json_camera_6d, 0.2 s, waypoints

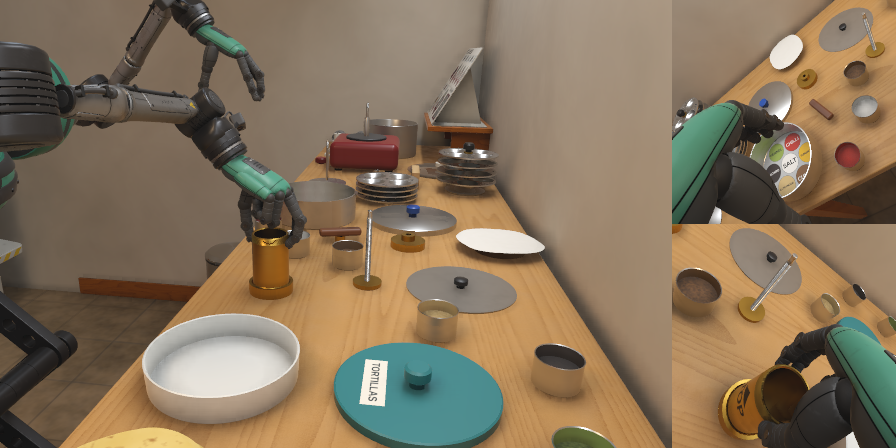R -107 20 857, -2 95 32, 97 9 -21, 52, tips 15 14 124, 24 81 125, 6 82 125, -9 41 57, -21 40 52. L -220 -267 1079, -2 95 31, -99 -6 11, 96, tips 15 12 123, 21 -106 124, 4 -106 125, -13 -107 122, -28 -104 102. Base. Camera 384, 2 -95 -31
{"right": {"position": [-0.107, 0.020, 0.857], "rotation": [0.231, -0.308, 0.923, 0.973, 0.089, -0.214], "gripper": 0.052, "thumb": [0.015, 0.014, 0.124], "index": [0.024, 0.081, 0.125], "middle": [0.006, 0.082, 0.125], "ring": [-0.009, 0.041, 0.057], "little": [-0.021, 0.040, 0.052]}, "left": {"position": [-0.220, -0.267, 1.079], "rotation": [-0.125, 0.308, -0.943, -0.992, -0.058, 0.112], "gripper": 0.096, "thumb": [0.015, 0.012, 0.123], "index": [0.021, -0.106, 0.124], "middle": [0.004, -0.106, 0.125], "ring": [-0.013, -0.107, 0.122], "little": [-0.028, -0.104, 0.102]}, "base": [0.000, 0.000, 0.000]}

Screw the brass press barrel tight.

{"right": {"position": [-0.108, 0.024, 0.859], "rotation": [0.550, -0.251, 0.797, 0.835, 0.184, -0.518], "gripper": 0.037, "thumb": [0.017, 0.042, 0.118], "index": [0.022, 0.065, 0.123], "middle": [0.006, 0.066, 0.121], "ring": [-0.010, 0.042, 0.056], "little": [-0.021, 0.041, 0.051]}, "left": {"position": [-0.220, -0.267, 1.079], "rotation": [-0.125, 0.308, -0.943, -0.992, -0.058, 0.113], "gripper": 0.096, "thumb": [0.015, 0.012, 0.123], "index": [0.021, -0.106, 0.124], "middle": [0.004, -0.106, 0.125], "ring": [-0.013, -0.107, 0.122], "little": [-0.028, -0.104, 0.102]}, "base": [0.000, 0.000, 0.000]}
